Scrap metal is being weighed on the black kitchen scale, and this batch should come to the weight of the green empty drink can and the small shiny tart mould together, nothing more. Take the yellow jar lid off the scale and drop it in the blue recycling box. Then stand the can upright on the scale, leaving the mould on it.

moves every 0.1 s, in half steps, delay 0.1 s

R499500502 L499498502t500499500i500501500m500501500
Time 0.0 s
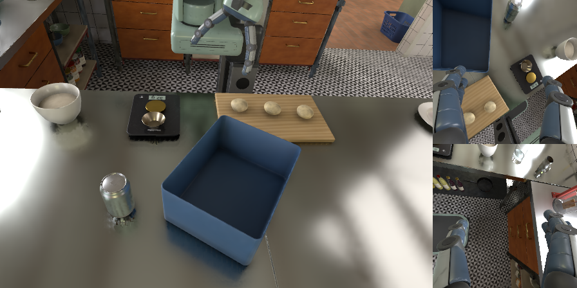C546 R367572561481576438405469492126t500425646i512574647m488574647e401536602 L509574399466591478414479546126t500575645i512426647m488426647e522528434

L484510510503498497500t500488500i500512500m500512500
L462530526508496491500t500488500i500512500m500512500
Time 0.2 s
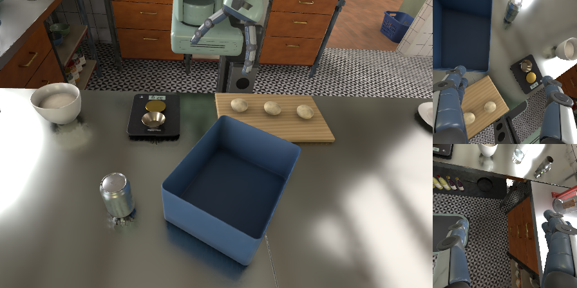C546 R367572561480576438405469492126t500425646i512574647m488574647e401536602 L509574399466591478414479546126t500574646i512427647m488427647e522528434

L439550540515494486500t500490500i500511500m500511500
L424564548517492483500t500493500i500511500m500511500
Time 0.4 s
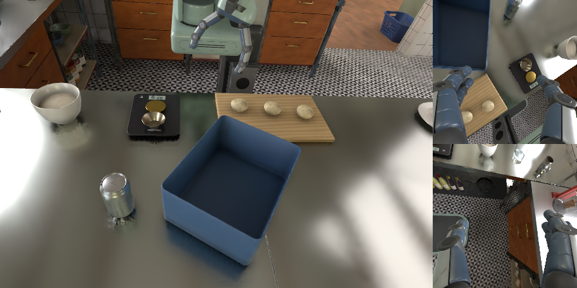C546 R367572561480576438405469492126t500425646i512574647m488574647e401536602 L505577401469593480412480544110t500564646i512437647m488437647e519529435

L418570553518492482500t500494500i500504500m500504500
L416572555518492482500t500494500i500504500m500504500
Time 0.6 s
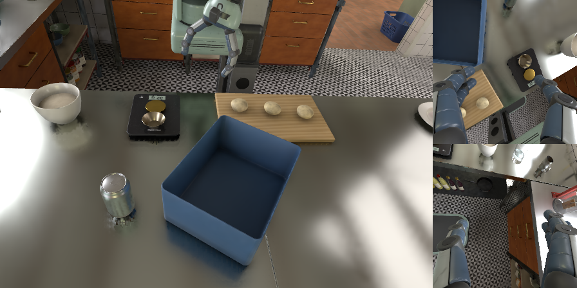C546 R367573561480576438405469492126t500425646i512574647m488574647e401536602 L498583406474595485410482540100t500560646i512443647m488443647e511533437

L415574556520492480500t500497500i500499500m500499500
L416576555520492480500t500495501i500509500m500509500
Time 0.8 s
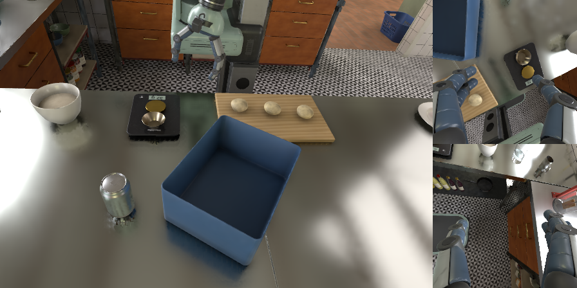C546 R367573561480576438405469492126t500425646i512574647m488574647e401536602 L491590411480598490408486537095t500556646i512444647m488444647e502538440

L416576555520492480500t500499500i500503500m500503500
L418578553520492483500t500498500
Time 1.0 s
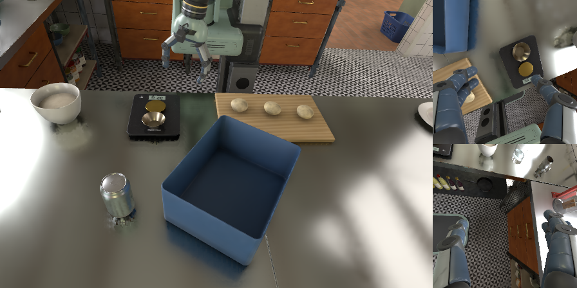C546 R367573561480576438405469492126t500425646i512574647m488574647e401536602 L483598416487599495407489534090t500554647i512448647m488448647e493543442

L419580554520492483500t500484499i500511500m500511500
L420580553518490482500t500500499i500500499m500500499
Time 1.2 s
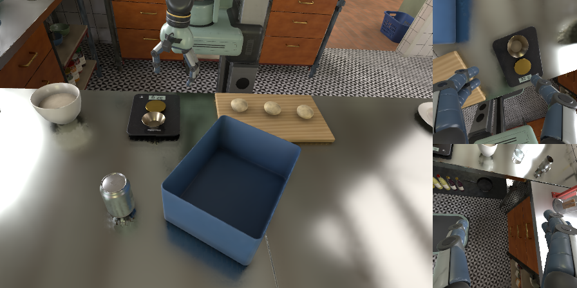C546 R367573561480576438405469492126t500425646i512574647m488574647e401536602 L476605421493600501405493531088t500553646i512448647m488448647e484549444

L423580553518490482500t500493500i500506500m500506500
L429582549518492482500t500508500i500494500m500494500
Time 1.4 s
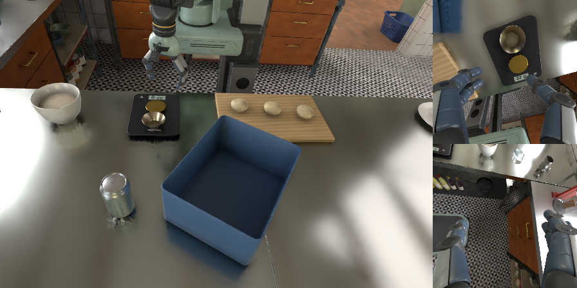C546 R367573561480576438405469492126t500425646i512574647m488574647e401536602 L469613426499600507404497528079t500548646i512452647m488452647e476555445

L441576541516494485500
L458564530512496489500t500506499
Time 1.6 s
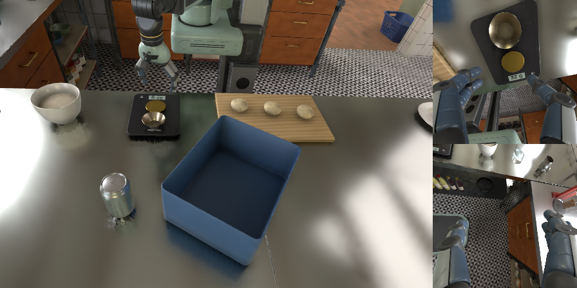C546 R367573561480576438405469492126t500425646i512574647m488574647e401536602 L463620430504599513403501525082t500550646i512451647m488451647e469561446

L475546520508496494500
L487526512
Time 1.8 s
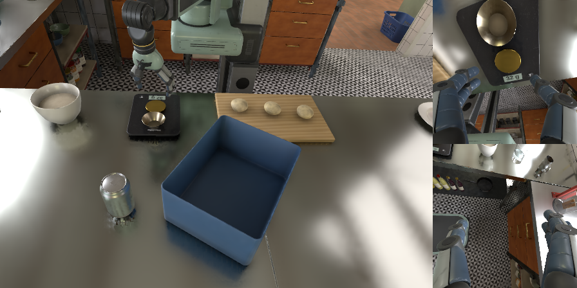C546 R367573561480576438405469492126t500425646i512574647m488574647e401536602 L459626433508598517403504524088t500553646i512448647m488448647e463566446

L493512505
hold
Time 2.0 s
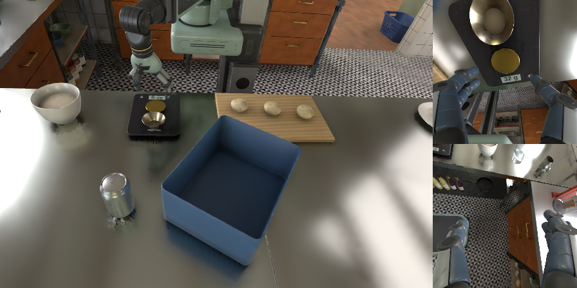C546 R367573561480576438405469492126t500425646i512574647m488574647e401536602 L458628434508598518403504523089t500554645i512448647m488448647e462569446

L499500502
hold
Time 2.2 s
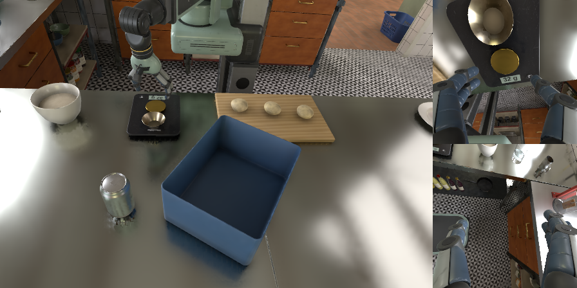C546 R367573561480576438405469492126t500425646i512574647m488574647e401536602 L458629434508598518403504523089t500554645i512448647m488448647e461569446

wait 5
L499496502
hold
hold
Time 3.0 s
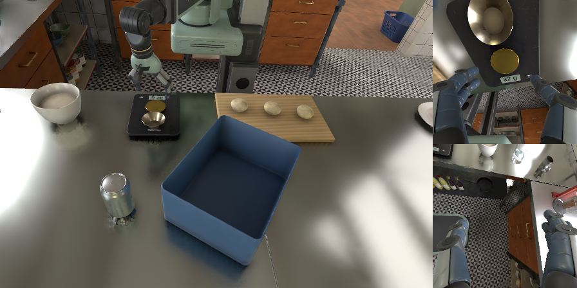C546 R367573561480576438405469492126t500425646i512574647m488574647e401536602 L458629434508598518403504523089t500554645i512448647m488448647e462569447

hold
L502514501t500495500i500504500m500504500
L503532503t500492500i500502500m500502500
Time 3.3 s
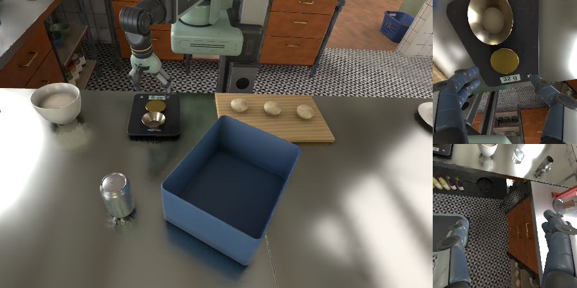C546 R367573561480576438405469492126t500425646i512574647m488574647e401536602 L458628434508598518403504523089t500554645i512448647m488448647e461569447

L505546504t500496500i500503500m500503500
L506552505t500497500i500501500m500501500
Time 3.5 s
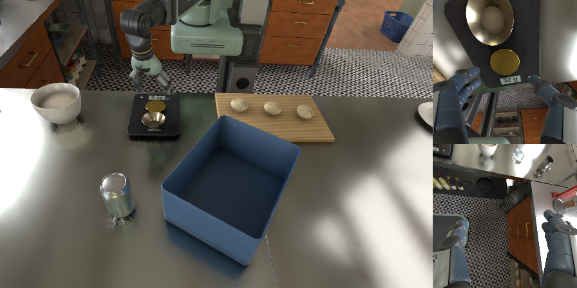C546 R367573561480576438405469492126t500425646i512574647m488574647e401536602 L458631434508598518403504523083t500550645i512450647m488450647e462571447

L505550504t500494500i500504500m500504500
L503544505t500501500i500501500m500501500
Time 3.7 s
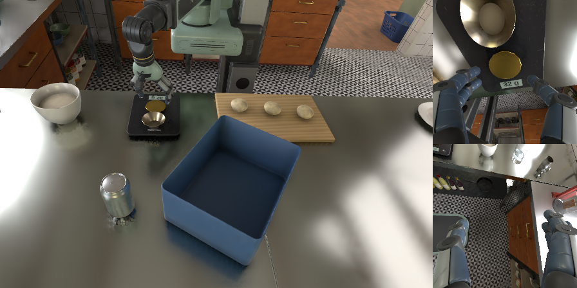C546 R367573561480576438405469492126t500425646i512574647m488574647e401536602 L459636434508598518403504523080t500548645i512451647m488451647e462575447

L502534504t500499500i500503500m500503500
L500526503t500504500i500499500m500499500
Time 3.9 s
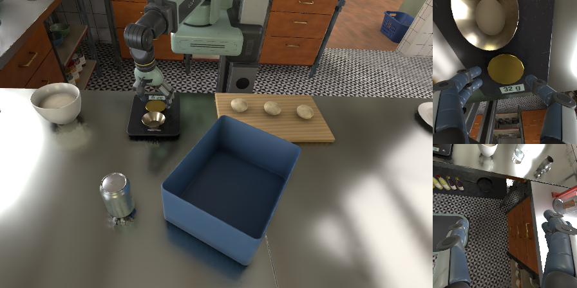C546 R367573561480576438405469492126t500425646i512574647m488574647e401536602 L459640435508598518403504523076t500545645i512452647m488452647e462578447

L500516503
Li500499500m500499500
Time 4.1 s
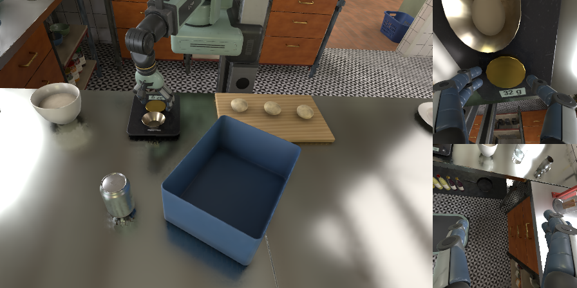C546 R367573561480576438405469492126t500425646i512574647m488574647e401536602 L460643435508598518403504523077t500547645i512453647m488453647e463580448

hold
L499498502t500495500i500505500m500505500
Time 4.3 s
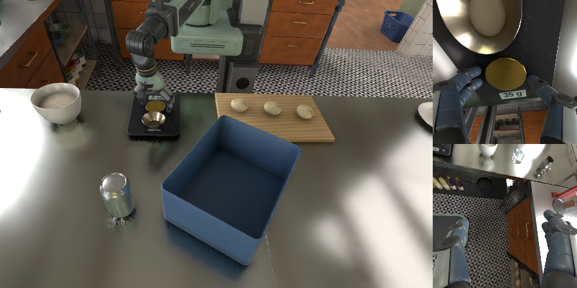C546 R367573561480576438405469492126t500425646i512574647m488574647e401536602 L460644435508598518403504523080t500548645i512452647m488452647e463581448

Li500510500m500510500
Li500504500m500504500
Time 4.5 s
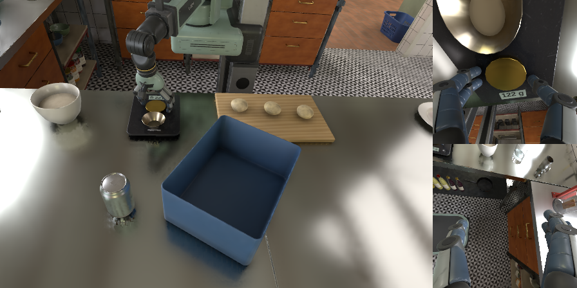C546 R367573561480576438405469492126t500425646i512574647m488574647e401536602 L460644435508598518403503523078t500548645i512453647m488453647e463581448

Li500505500m500505500
Lt500496500
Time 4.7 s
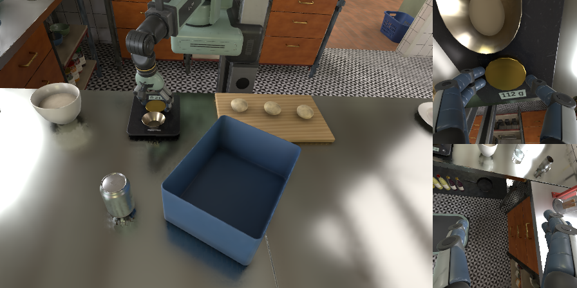C546 R367573561480576438405469492126t500425646i512574647m488574647e401536602 L459644435508598518403503523069t500545645i512458647m488458647e463581448

Lt500499500i500501500m500501500
Lt500495500i500504500m500504500
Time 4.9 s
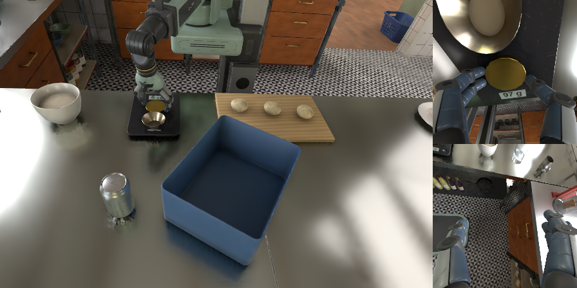C546 R367573561480576438405469492126t500425646i512574647m488574647e401536602 L459644435508598518403504523067t500543645i512459647m488460647e463581448

Lt500491499i500508499m500507499
L499496502t500488499i500510499m500509499
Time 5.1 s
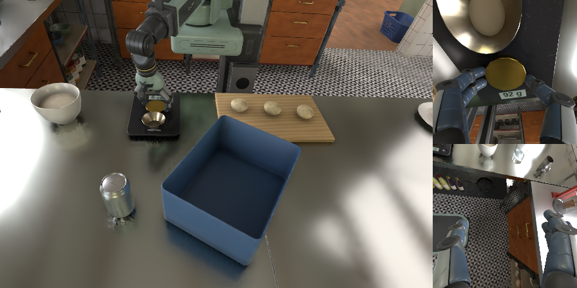C546 R367573561480576438405469492126t500425646i512574647m488574647e401536602 L459644435508598518403504523065t500542645i512460647m488461647e463581448

L500482500t500490499m500506499
L500466500t500491499m500506499
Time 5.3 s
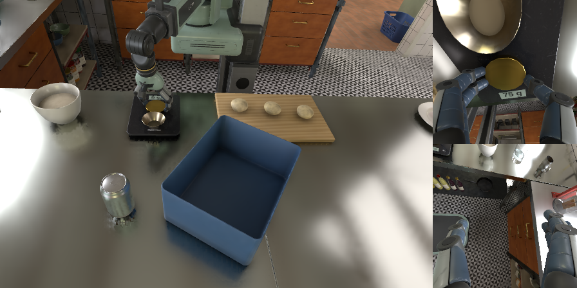C546 R367573561480576438405469492126t500425646i512574647m488574647e401536602 L459644435508598518403504523062t500540645i512460647m488463647e463581448

L503444497t500494499i500507499m500503499
L504430495t500495499i500506499m500501500
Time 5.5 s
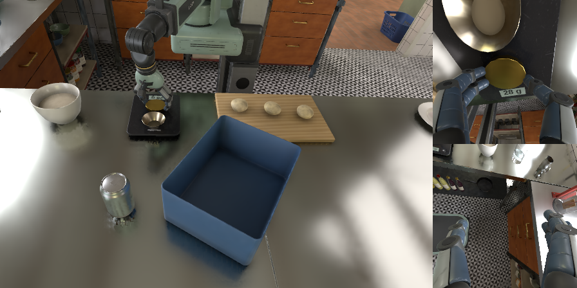C546 R367573561480576438405469492126t500425646i512574647m488574647e401536602 L459641435508598518403504523060t500540645i512460647m488465646e463579448

L506424490t500497500i500505500m500498501
L509432487t500498500m500497501
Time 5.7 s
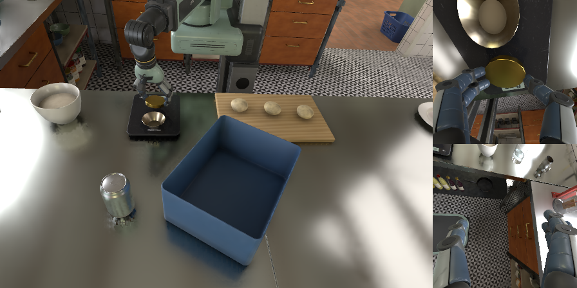C546 R367573561480576438405469492126t500425646i512574647m488574647e401536602 L460635435508598518403504523060t500540645i512460647m488466646e463575448

L508456491i500505499
L504478495t500499500i500504500m500499500
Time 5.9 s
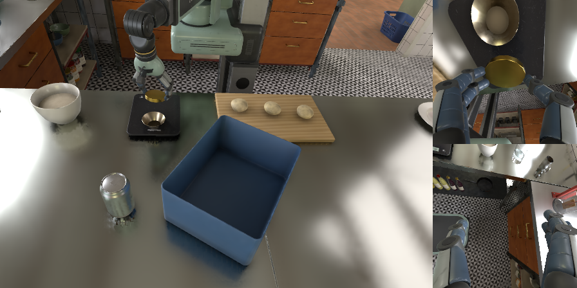C546 R367573561480576438405469492126t500425646i512574647m488574647e401536602 L461629433508598518403504523062t500541645i512460647m488464647e463570446

Lt500498500m500501500
Lt500497500i500505500
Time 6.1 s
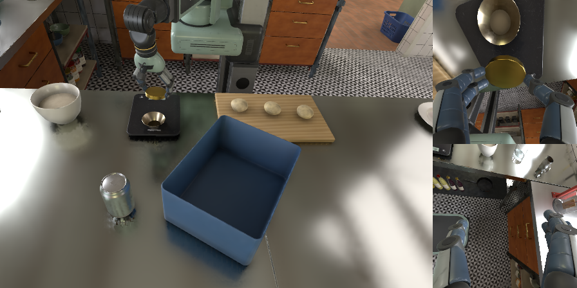C546 R367573561480576438405469492126t500425646i512574647m488574647e401536602 L461627433508598518403504523062t500541645i512460647m488463647e464568446

Lt500495499i500507499m500503499
L501496498
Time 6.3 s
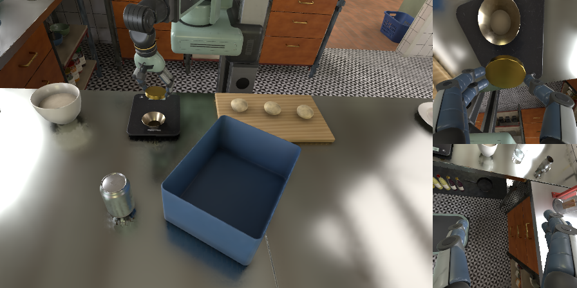C546 R367573561480576438405469492126t500425646i512574647m488574647e401536602 L461626433508598518403504523062t500541646i512460647m488464647e464568446

L513478485493502502500i500506500
L527456468486502504500t500496500i500505499m500499500
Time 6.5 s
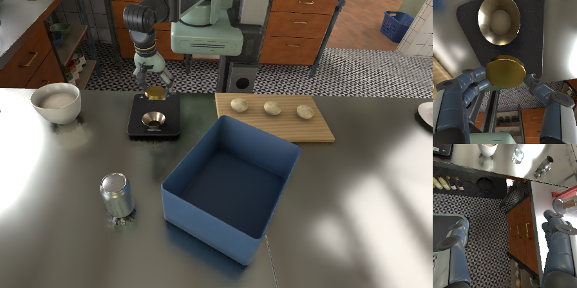C546 R367573561480576438405469492126t500425646i512574647m488574647e401536602 L461626433508598518403504523061t500541645i512461647m488465646e464568446

L544440448482502506500t500497500i500504499
L557436433478504507500m500498500
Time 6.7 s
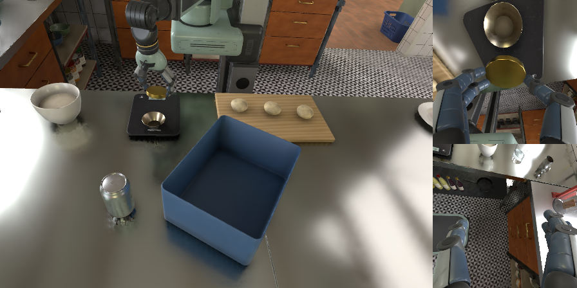C546 R367573561481576438405469492126t500425646i512574647m488574647e401536602 L463623430507599514403503524061t500541645i512460647m488465646e466565445

L566438423477504509500t500498500i500504500
L570440418475504508500t500497500
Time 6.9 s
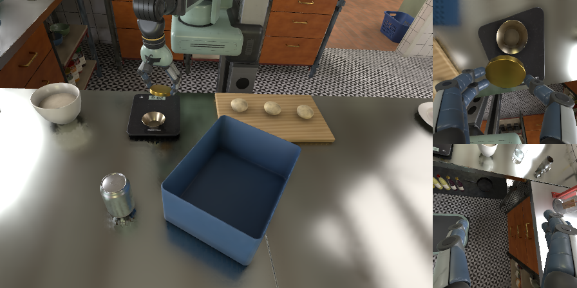C546 R367573561481576438405469492126t500425646i512574647m488574647e401536602 L468617424505600508403503524062t500541645i512460646m488464646e471560443

L573446415475504508500t500496500i500505500m500501500
L575450412472504508500t500495500i500506500m500502501
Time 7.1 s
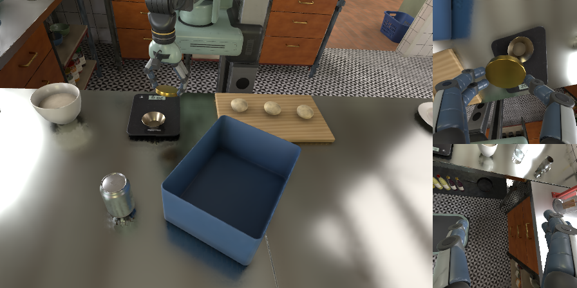C546 R367573561481576438405469492126t500425646i512574647m488574647e401536602 L475612416502600500403501525062t500541645i512460647m488464646e477555441

L577456410474504509500m500502500
L575460409474504509500
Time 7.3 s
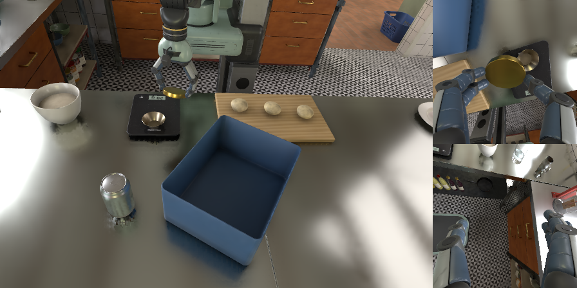C546 R367573561481576438405469492126t500425646i512574647m488574647e401536602 L481608408499600492404501527062t500541645i512460647m488464646e484552437

L575468406475504508500t500497500i500505500
L576472405472504508500m500499500
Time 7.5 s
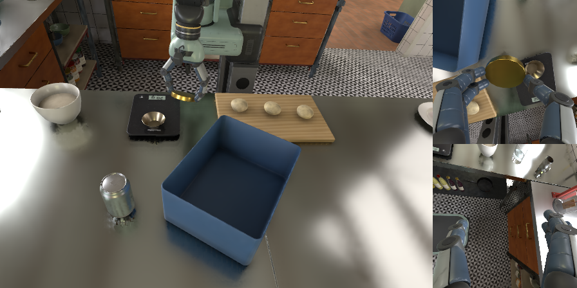C546 R367573561481576438405469492126t500425646i512574647m488574647e401536602 L488604399496599485404500528061t500541646i512460647m488465646e491549433

L575480403472504508500t500498500i500504500
L575488403472504508500
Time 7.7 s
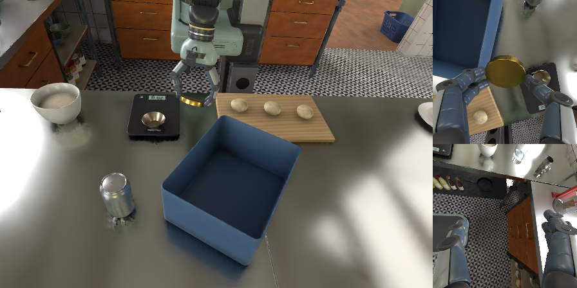C546 R367573561481576438405469492126t500425646i512574647m488574647e401536602 L495602390493597477404500529061t500541646i512460647m488465646e497548429

L573500402472504508500
L570512400474504509500i500505499
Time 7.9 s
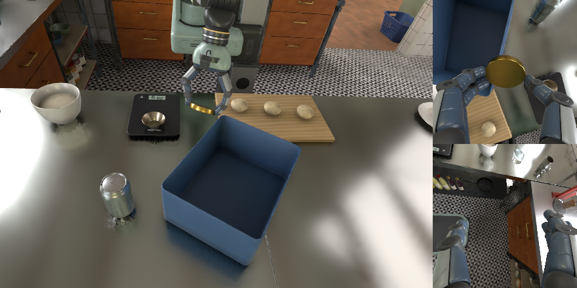C546 R367573561481576438405469492126t500425646i512574647m488574647e401536602 L502600381490595469405500531062t500541646i512460647m488465646e505548424

L566530401474504509500t500496499
L559544403474504509500m500501500
